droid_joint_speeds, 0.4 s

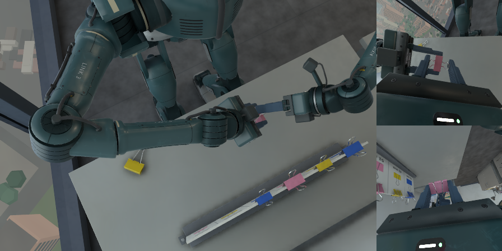R joints 118 39 -121 120 -49 29 143, 377 -2 185, -2 71 -71, -100 -1 2, 40. L joints 91 40 -89 102 -44 68 -137, 373 22 202, -41 -65 -65, 1 70 -71, 45. Torso joints 332. Base. Camera 495 -271 1003, -21 12 -97, 47 88 1

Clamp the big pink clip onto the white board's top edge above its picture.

[0.00, 0.01, 0.00, 0.01, 0.00, 0.00, 0.00, 0.99, 0.00, 0.00, 0.00, 0.00, 0.00, 0.00, 0.00, 0.68, 0.000, -0.008, -0.001, -0.180]
